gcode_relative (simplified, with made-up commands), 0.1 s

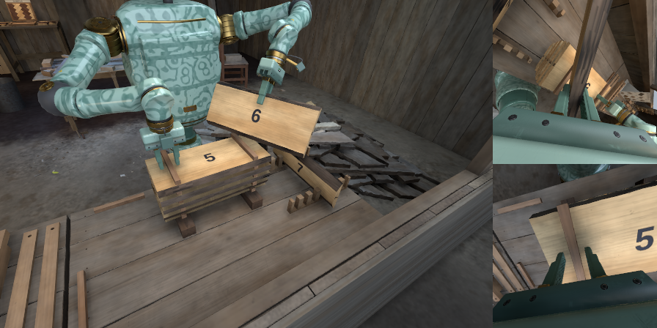R 480 -199 224, 0 0 -100, 5 100 0, 38. L 488 132 358, 23 -46 -86, 37 -77 51, 20. Base. Camera 1082 -316 671, -66 44 -61, 53 85 3

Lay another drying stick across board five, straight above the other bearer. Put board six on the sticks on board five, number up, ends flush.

T1 G91 G1 X-0.8 Y-1.5 Z4.9 A-0.1 B-0.2 C-1.0 S37.7
T2 G91 G1 X-3.0 Y-12.8 Z0.3 A-2.5 B-1.5 C3.1 S0.0
